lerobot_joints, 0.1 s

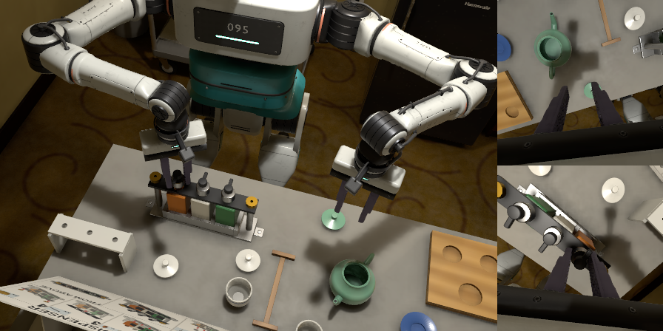R joints 97 25 -89 101 -83 92 -132, 427 -68 144, 0 0 -100, 47 -88 0, 31. L joints 101 62 -88 104 98 -100 -151, 440 320 182, 0 0 -100, -24 -97 0, 42. Torso joints 328. Base. Camera 1049 179 1110, -58 -8 -81, -21 98 5
{"right_j1.pos": 96.9, "right_j2.pos": 25.2, "right_j3.pos": -89.2, "right_j4.pos": 101.2, "right_j5.pos": -83.1, "right_j6.pos": 92.4, "right_j7.pos": -131.9, "right_grip.pos": 24, "left_j1.pos": 101.4, "left_j2.pos": 62.1, "left_j3.pos": -88.3, "left_j4.pos": 103.9, "left_j5.pos": 98.2, "left_j6.pos": -100.0, "left_j7.pos": -151.1, "left_grip.pos": 33, "t1.pos": 328.1, "forward.pos": 0.0, "left.pos": 0.0, "turn_left.pos": 0.0}

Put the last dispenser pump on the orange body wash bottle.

{"right_j1.pos": 96.8, "right_j2.pos": 25.2, "right_j3.pos": -89.3, "right_j4.pos": 101.1, "right_j5.pos": -83.1, "right_j6.pos": 92.3, "right_j7.pos": -131.2, "right_grip.pos": 0, "left_j1.pos": 101.4, "left_j2.pos": 62.1, "left_j3.pos": -88.3, "left_j4.pos": 103.8, "left_j5.pos": 98.2, "left_j6.pos": -100.0, "left_j7.pos": -151.2, "left_grip.pos": 33, "t1.pos": 327.9, "forward.pos": 0.0, "left.pos": 0.0, "turn_left.pos": 0.0}
